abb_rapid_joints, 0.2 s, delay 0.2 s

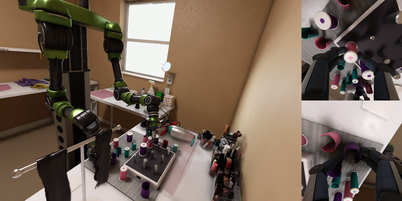R joints 15 -18 118 -158 67 -35, 405 -269 50, 0 0 -100, -95 -30 0, 38, tips 0 -29 145, 12 27 147, -12 26 147. L joints -23 19 86 18 -70 153, 579 -27 102, -2 1 -100, 64 -76 -2, 23, tips 0 20 145, 12 -20 146, -12 -20 146. Torso joints 616. Base. Camera 811 -703 593, -34 88 -32, 91 40 12
T_ROB_R: MoveAbsJ [15.1,-17.8,118.2,-157.9,66.7,-35.1], vmax, fine, tool0;
T_ROB_R: g_MoveTo 37.8;
T_ROB_R: Set_thumb [0.0,-28.5,145.3];
T_ROB_R: Set_index [11.5,26.6,146.9];
T_ROB_R: Set_middle [-11.5,26.1,147.0];
T_ROB_L: MoveAbsJ [-23.1,18.8,86.3,18.0,-70.5,152.8], vmax, fine, tool0;
T_ROB_L: g_MoveTo 22.9;
T_ROB_L: Set_thumb [0.0,19.8,144.8];
T_ROB_L: Set_index [11.5,-20.2,146.3];
T_ROB_L: Set_middle [-11.5,-20.1,146.3];
Set_torso [616.0];
Set_base [0.0,0.0,0.0];

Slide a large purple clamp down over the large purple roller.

T_ROB_R: MoveAbsJ [14.8,-16.0,123.4,-157.4,74.2,-34.7], vmax, fine, tool0;
T_ROB_R: g_MoveTo 20.8;
T_ROB_R: Set_thumb [0.0,-17.2,142.4];
T_ROB_R: Set_index [11.5,19.2,145.0];
T_ROB_R: Set_middle [-11.5,18.7,145.1];
T_ROB_L: MoveAbsJ [-23.2,18.7,86.0,18.0,-70.0,152.7], vmax, fine, tool0;
T_ROB_L: g_MoveTo 27.7;
T_ROB_L: Set_thumb [0.0,23.1,144.9];
T_ROB_L: Set_index [11.5,-23.2,146.3];
T_ROB_L: Set_middle [-11.5,-23.1,146.3];
Set_base [-0.1,0.1,0.0];
